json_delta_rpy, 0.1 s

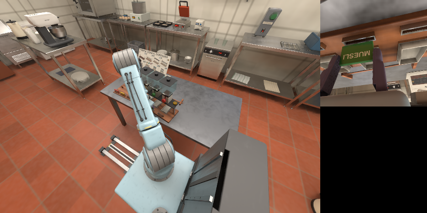R 395 -362 73, -4 -29 -96, 99 -13 0, 55. Base. Camera -20 118 778, 34 -55 -76, -85 -52 0

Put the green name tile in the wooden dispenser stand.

{"arm": {"position": {"x": 0.4, "y": -1.9, "z": -3.9}, "rotation": {"roll": 0.0, "pitch": 0.0, "yaw": -0.6}, "grip": 0.62}}
